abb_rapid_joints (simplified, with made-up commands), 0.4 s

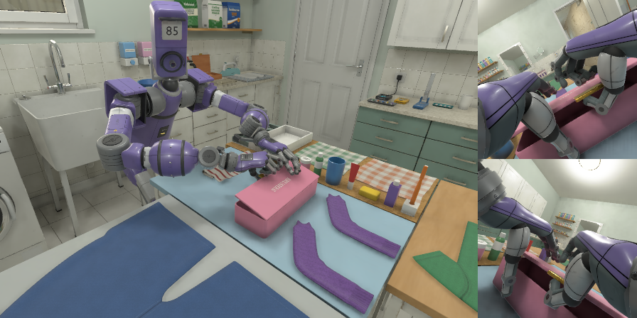R joints 111 43 -81 89 43 -10 48, 707 -56 98, 46 52 -72, 66 33 67, 22, tips 18 22 104, 17 74 108, 6 43 74, -10 40 66. L joints 108 24 -73 92 17 -59 70, 708 -14 84, 48 -20 -85, -85 10 -51, 96, tips 17 13 123, 21 -107 124, 4 -110 125, -13 -108 121. Torso joints 270. Base. Camera 1097 -741 542, -55 70 -45, 78 63 3
T_ROB_R: MoveAbsJ [110.9,43.5,-80.8,88.9,43.4,-10.1,47.5], v10, fine, tool0;
T_ROB_R: g_MoveTo 22.0;
T_ROB_R: Set_thumb [18.5,21.8,104.4];
T_ROB_R: Set_index [16.5,74.3,107.7];
T_ROB_R: Set_middle [6.4,43.3,74.4];
T_ROB_R: Set_ring [-10.0,40.5,65.7];
T_ROB_L: MoveAbsJ [107.8,24.0,-72.7,92.1,16.8,-59.0,70.0], v10, fine, tool0;
T_ROB_L: g_MoveTo 96.0;
T_ROB_L: Set_thumb [17.3,13.2,122.7];
T_ROB_L: Set_index [21.3,-106.7,123.9];
T_ROB_L: Set_middle [4.0,-110.2,124.8];
T_ROB_L: Set_ring [-12.5,-108.1,120.8];
Set_torso [270.2];
Set_base [0.0,0.0,0.0];

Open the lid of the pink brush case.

T_ROB_R: MoveAbsJ [117.1,41.3,-82.6,85.2,47.5,-13.0,47.7], v150, fine, tool0;
T_ROB_R: g_MoveTo 24.1;
T_ROB_R: Set_thumb [18.5,18.5,104.6];
T_ROB_R: Set_index [16.5,74.6,107.8];
T_ROB_R: Set_middle [6.5,43.5,74.2];
T_ROB_R: Set_ring [-10.0,40.5,65.8];
T_ROB_L: MoveAbsJ [114.0,34.7,-68.0,106.2,37.6,-71.7,63.9], v300, fine, tool0;
T_ROB_L: Set_thumb [15.2,13.2,123.3];
T_ROB_L: Set_index [21.3,-105.8,123.8];
T_ROB_L: Set_middle [4.0,-107.6,124.9];
T_ROB_L: Set_ring [-12.5,-107.5,121.3];
Set_torso [271.4];
